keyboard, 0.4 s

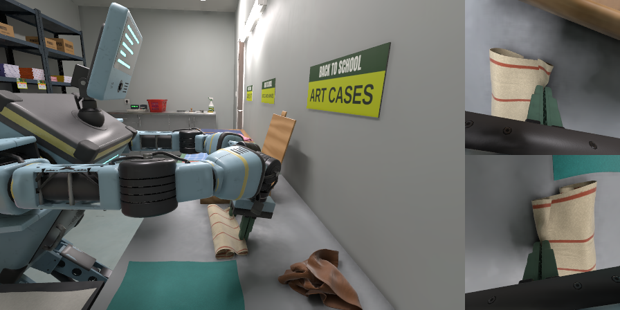R 38 382 617, -22 97 3, -96 -21 -18, 2. L 8 381 752, -20 97 -11, 96 22 19, 2. Base. Camera 398, 0 23 97, 100 -2 0

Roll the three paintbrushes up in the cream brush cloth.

R> z14 L> d1 z14
